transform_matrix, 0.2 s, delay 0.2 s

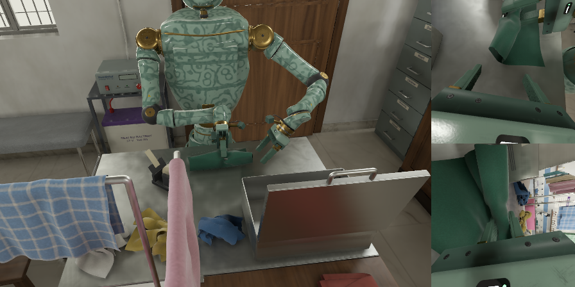R 487 57 47, 93 2 -37, 37 0 93, 25. L 475 205 44, 15 -64 -76, -98 -2 -18, 90. Base. Camera 1381 25 769, -81 0 -59, 3 100 -3
right matrix: -0.023 0.371 0.928 0.487 1.000 0.005 0.023 0.057 0.004 0.929 -0.371 0.047; gripper: 0.025
left matrix: -0.099 -0.984 0.149 0.475 -0.772 -0.018 -0.635 0.205 0.628 -0.178 -0.758 0.044; gripper: 0.090
base: 0.000 0.000 0.000

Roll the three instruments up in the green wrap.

right matrix: -0.023 0.369 0.929 0.487 1.000 0.005 0.023 0.057 0.004 0.929 -0.369 0.047; gripper: 0.015
left matrix: -0.053 -0.994 0.097 0.478 -0.807 -0.015 -0.591 0.202 0.589 -0.109 -0.801 0.055; gripper: 0.084
